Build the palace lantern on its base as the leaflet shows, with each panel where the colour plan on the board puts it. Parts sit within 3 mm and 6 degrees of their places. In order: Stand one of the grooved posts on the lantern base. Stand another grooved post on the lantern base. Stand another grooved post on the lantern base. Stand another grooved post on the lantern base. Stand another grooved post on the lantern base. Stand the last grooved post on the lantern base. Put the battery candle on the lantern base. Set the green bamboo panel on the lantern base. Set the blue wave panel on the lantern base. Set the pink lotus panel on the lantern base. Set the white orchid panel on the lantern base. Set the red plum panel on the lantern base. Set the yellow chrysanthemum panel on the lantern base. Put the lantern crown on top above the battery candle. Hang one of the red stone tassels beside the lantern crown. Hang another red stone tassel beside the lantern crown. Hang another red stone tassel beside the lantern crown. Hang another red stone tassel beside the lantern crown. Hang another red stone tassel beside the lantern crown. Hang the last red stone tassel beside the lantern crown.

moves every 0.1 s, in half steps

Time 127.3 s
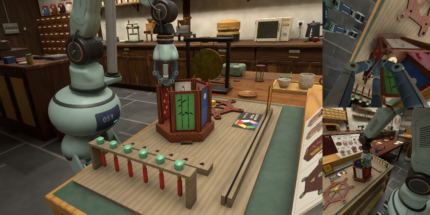C521 R500558458497600501585503447001t500489647i505504646m493505645e444439486

Rt500506497i494496496m506496497
R500498500t500499500i499500500m501500500
Rt500498500i502501500m498501500
R500496500t500496500i504502500m496502500
R500486500t500491499i511506500m491505500
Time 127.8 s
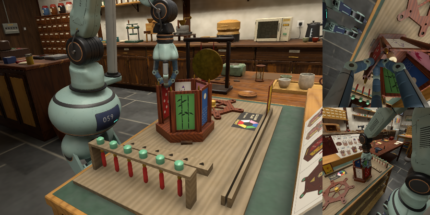C521 R500557458497600501585503447008t500486647i508506646m491506645e443439487

R502472500t500490499i511505500m491504500
R504452501t500494500m493504501
R512438500m496502501
R544452503503500496500
R577476504504502491500
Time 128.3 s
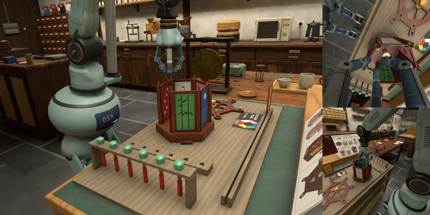C521 R507545458499600502585501447026t500478647i518511646m483510646e440437489

R597494504505502487500
R603502505507502487500
R605506505507502485500
R603508505505502485500
R603506505505502485500
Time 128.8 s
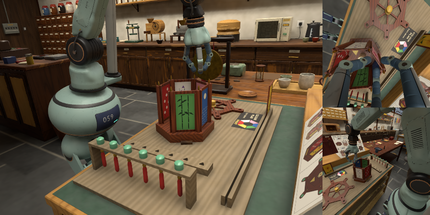C521 R535546460511599507584495445026t500478647i518511646m482511646e455443484

R605506505505502485500
R605506505505502485500
R605506505505500485500
R603506505505500485500
R605506505506502483500
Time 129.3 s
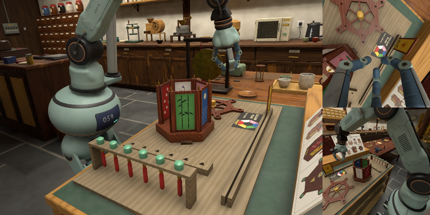C521 R563547462523597512582487444026t500478647i518511646m482511646e471454480

R605506505506502483500
R603508505505502485500
R603512505507502485500
R599516504505502485500
R589526504502502488500
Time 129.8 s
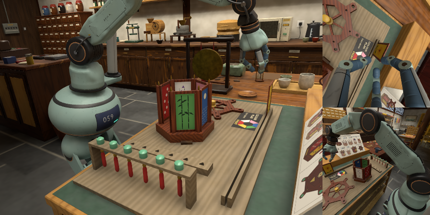C521 R591550463534592516579481442026t500478647i518511646m482511646e487471478

R579536504
R563542503
R543546501
R522546501
R508546500
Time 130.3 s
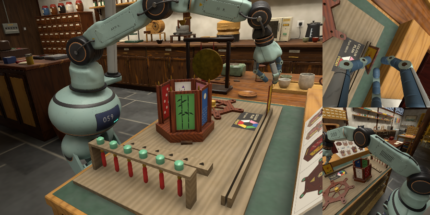C521 R603561464536592516579480442026t500478647i518511646m482511646e498489477

R502538500
R498530500
R500516500
hold
R500500500
hold
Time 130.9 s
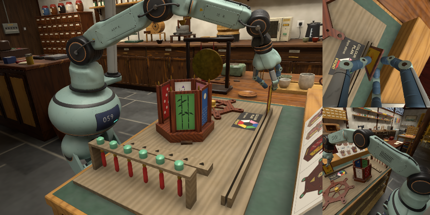C521 R603566464536592516579479442026t500478647i518511646m482511646e498491477

hold
R502500498t500505500i497498501m504498501
hold
Rt500505500i496497500m504497500
Rt500505500i495497500m505496500
Rt500505500i495497500m505496500
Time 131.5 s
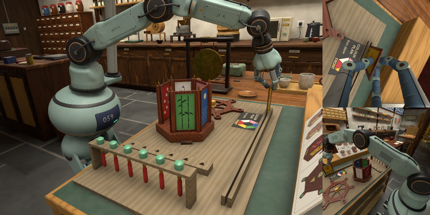C521 R603566464536592516579479442016t500484647i514508647m487508647e499491477

Rt500505500i495497500m505497500
Rt500505500i495497500m506497500
Rt500501499i495497499m506497499
Rt500500499i494496499m502499499
Rt500502499i496497499m502498498
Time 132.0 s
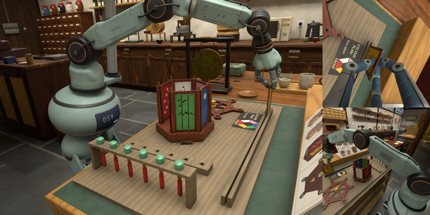C521 R603566464536592516579479442005t500487647i508505647m493505648e499491477

Rt500507498i494496497m507495496
R500498498t500511496i490494493m512492493
R500488498t500513493i487492490m515490490
R500476500
R500460500t500512494
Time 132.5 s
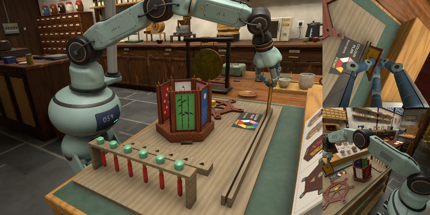C521 R603564464536592516579479442001t500489646i506505646m494504646e498491477

R494450499m514491491
R477442493502492502500
R455440489503484507500
R438436483502478509500
R428430481502476509500
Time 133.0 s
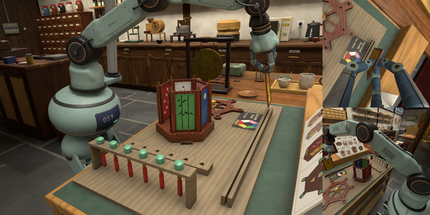C521 R595549462531593520585483450001t500489647i506504646m495504646e493481476

R422426480504474509500
R422428480504474511500
R423426478504472511500
R423426478502472511500
R423426478502472511500
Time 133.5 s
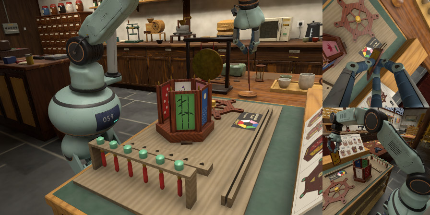C521 R573529456518594528595491471001t500489647i506504646m495504646e482468472

R422428480504474511500
R419432479504472511500
R417438479504472511500
R409458477502470509500
R401480477501468504500
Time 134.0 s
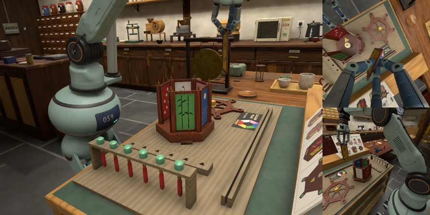C521 R551512450503594533600499496001t500489647i506504646m495504646e473459471

R397494477500468502500
R393500476500468502500
R393502476500468502500
R395502476500470502500
R395502476500468502500
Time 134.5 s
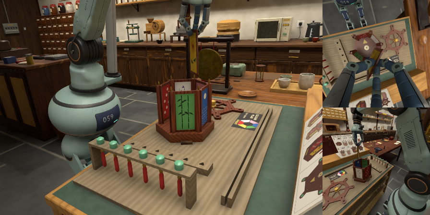C521 R522512444493594532597499525001t500489647i506504646m495504646e456447474

R397504477500468502500
R410506479500472502500
R430508484500476502500
R455514489
R479518494500494502500
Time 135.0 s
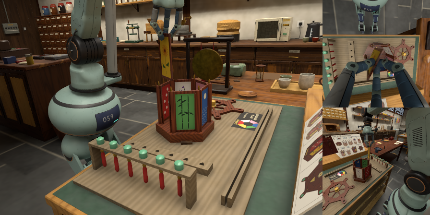C521 R501514439486594530589499546001t500489647i506504646m495504646e446441478

R493512496
hold
hold
hold
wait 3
R500510502498502502500
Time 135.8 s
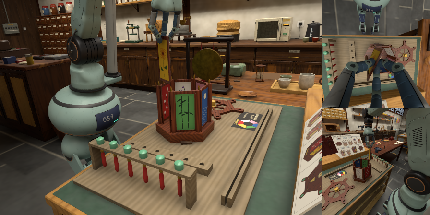C521 R500515439485594529589500547001t500489647i506504646m495504646e446441477

R498520502
R498522502498502502500
R500522500
R500514500
hold
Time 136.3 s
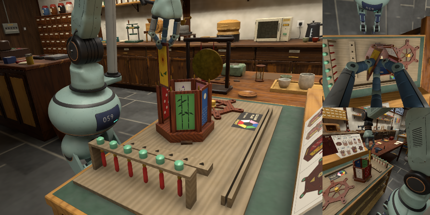C521 R499520439484595528589501545001t500489647i506504646m495504646e446442477

hold
hold
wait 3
R500508500
R500516500
R500526500
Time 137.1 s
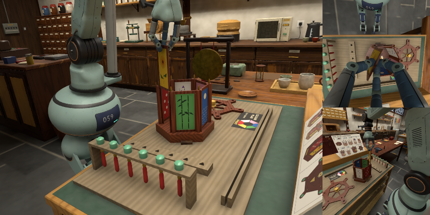C521 R499523439484595528589501545001t500489647i506504646m495504646e447442477

R500534500
R500550500
R502566500
R502578500
R500584500
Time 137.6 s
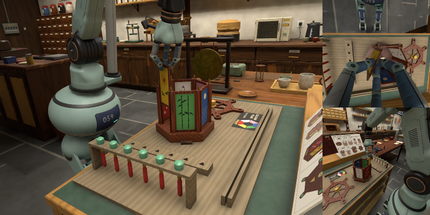C521 R500540439484595528589501545001t500489647i506504646m495504646e450444474

R500582500
R500576500
R500560500
R500544500
R498532500
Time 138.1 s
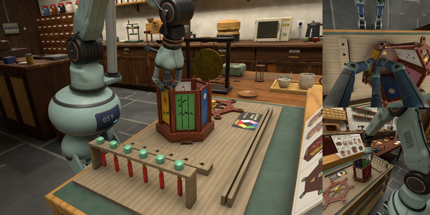C521 R500557439484595528589501545001t500489647i506504646m495504646e456449469

R500520500
R500510500
hold
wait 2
R500498500t500506497i494496496m507496496
Rt500501500i499500500m501500500
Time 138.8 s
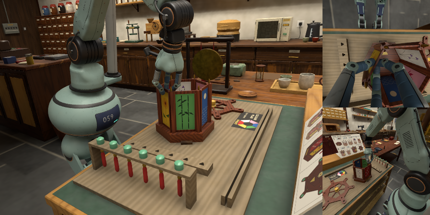C521 R500559439484595528589501545001t500489647i506504646m495504646e457450468

R500496500t500498500i502501500m498501500
R500494500t500496500i503502500m496502500
R500486500t500490499i509505500m489505500
R500474500t500480499i517509500m481510500
R502452502t500485499
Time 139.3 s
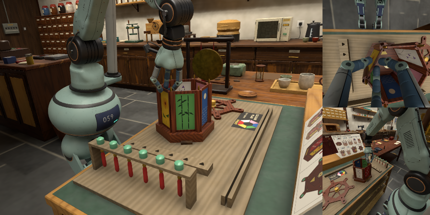C521 R500555439484595528589501545022t500478647i515509646m485509647e456448470

R508436510t500492500i511506500m489506500
R528448534496504497500
R551472561493506496500t500501500
R564490576491508496500
R567498579489510496500
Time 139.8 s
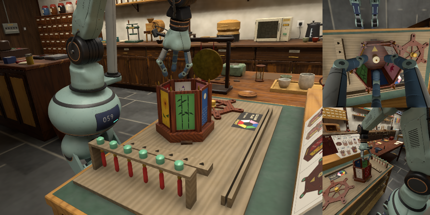C521 R509545450488596524591502542044t500470647i525515646m475515647e453444478

R569500582489510496500
R569500582489510496500
R571502582491510494500
R569502582491508494500
R569502582489508494500
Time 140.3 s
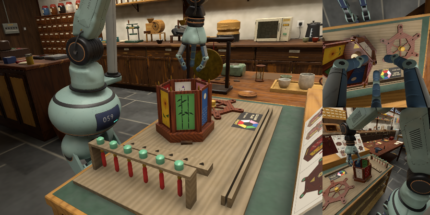C521 R528545472493599514594502533044t500470646i526515646m474515647e458445486

R569502582489510494500
R571502582489510494500
R567508579489508494500
R564526575489510494500
R557546569489510494500
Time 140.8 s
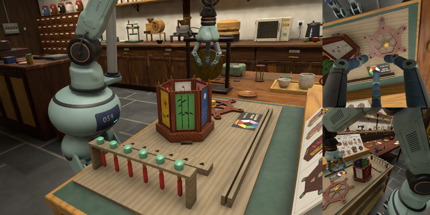C521 R547547494499600503597501525044t500470646i526515646m474515647e468450494

R544564552493506496500
R531574537
R518580520
R510584512500500498500
R505584505
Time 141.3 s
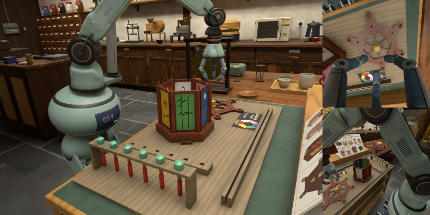C521 R554567503500600500598500522044t500470646i526515646m474515647e481459498

R502578502
R500560500
R500536500
R498516500
hold
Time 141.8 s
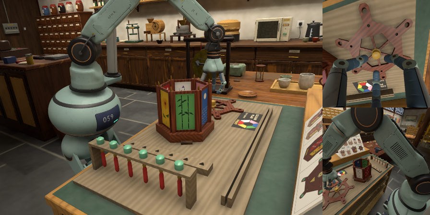C521 R555581503500600500598500522044t500470646i526515646m474515647e486465499

R500500498
hold
hold
hold
R500508500
R500518500
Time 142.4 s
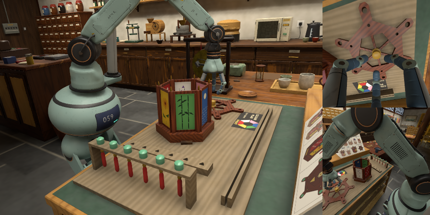C521 R555582503501600500598500522044t500470646i526515646m474515647e486466498

R502532500
R502542500
R500542500
R500536500
R500528500
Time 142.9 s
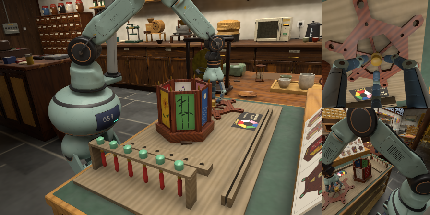C521 R555591503500600500598500522044t500470646i526515646m474515647e491471499

R500522500
R500512500
hold
hold
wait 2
Rt500511500i490494500m510494500
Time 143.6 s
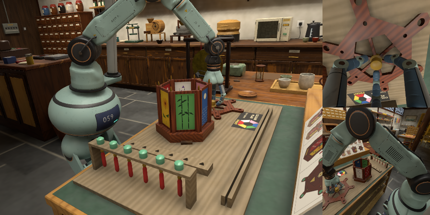C521 R555594503501600500598500522043t500470646i525515646m475515647e492472499

Rt500512500
Rt500511500i490494500m509494500
Rt500505498i493496497m507496497
Rt500510495i487493493m513493493
Rt500515492i481489488m519489488
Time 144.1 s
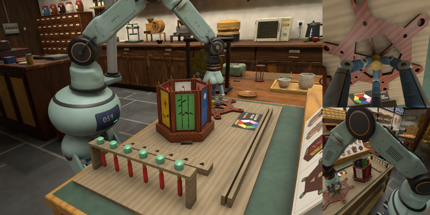C521 R555595503500600500598500522023t500480646i517510646m484510646e492472499

R500494500t500512494i484491491m515491491
R498482500i485491492
R498460502
R500438502
R500418500t500514493i483490490m517490490
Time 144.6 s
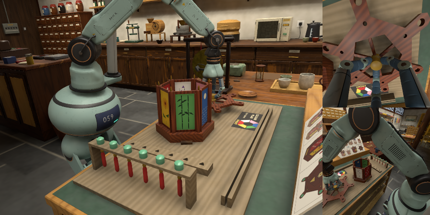C521 R555585503501600500598499522022t500481646i517509646m484509646e489468499

R500402500t500515492i481489488m519489488
R500394500t500517491i479487486m521488486
R500394500
R500390500m521488487
R500392500
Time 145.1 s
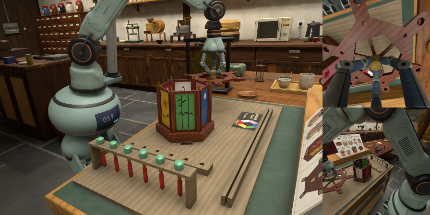C521 R555556503501600500598499522022t500481646i517509646m484509645e477456498

R492402488500504500500
R480418469500508500500
R464442448500514500500
R453472433500518502500
R446492424500522502500
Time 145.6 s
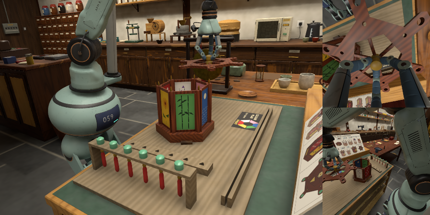C521 R546540491501600500599499510022t500481646i517509646m484509645e466448495

R445498419500522500500
R445498421500520500500
R444498423500522502500
R445500421500522502500
R445500421500522502500
